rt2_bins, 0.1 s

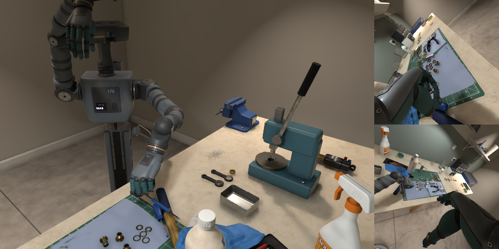R 383 13 455, 0 0 -100, 100 0 0, 96, tips 15 -12 123, 21 106 124, 4 106 125, -13 107 122, -28 104 102. L 645 186 64, 10 4 -99, -80 60 -5, 0, tips 18 -39 105, 19 -51 108, 6 -43 70, -10 -41 62, -22 -40 56. Camera 1330 240 619, -90 10 -42, 10 99 2

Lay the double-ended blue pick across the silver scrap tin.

0 128 128 128 128 128 128 0 128 128 128 128 128 128 128 128 128 128 128 128 128 128 128 129 138 133 128 125 142 254 128 128 128 128 128 128 128 128 128 128 128 128 128 128 128
